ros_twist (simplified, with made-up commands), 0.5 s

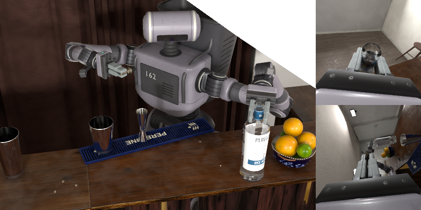R 467 83 269, 8 100 1, 0 1 -100, 8. L 411 625 255, 86 38 -34, 40 -92 -1, 34. Camera 1550 1139 1061, -66 -54 -53, -63 78 -1

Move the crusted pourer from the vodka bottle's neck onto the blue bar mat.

right_twist: {linear: {x: 0.000, y: 0.000, z: 0.000}, angular: {x: 0.00, y: 0.00, z: 0.00}}
right_gripper: {position: 0.000}
left_twist: {linear: {x: 0.000, y: 0.001, z: -0.002}, angular: {x: 0.00, y: 0.00, z: 0.00}}
left_gripper: {position: 0.067}
